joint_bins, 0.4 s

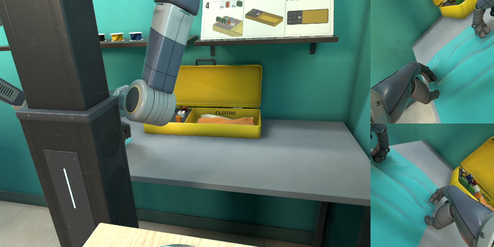R joints 44 -26 -94 69 -64 -55 70, 240 143 15, 1 0 -100, 99 11 1, 38, tips 15 20 124, 24 73 125, 7 73 125, -10 40 66, -22 39 60. L joints -51 -60 29 94 29 -6 10, 235 350 15, 1 0 -100, -100 9 -1, 27, tips 15 -26 124, 23 -68 125, 6 -68 125, -10 -40 66, -21 -39 60. Torso joints 660. Base. Camera -551 -370 480, 88 27 -39, 26 -96 -6

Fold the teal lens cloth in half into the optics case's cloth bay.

128 128 128 128 128 128 128 45 128 132 128 128 123 128 128 123 128 128 128 128 128 128 128 128 127 128 129 128 128 128 37 128 123 128 128 134 128 128 133 128 128 128 128 128 128 128 128 128 128 128
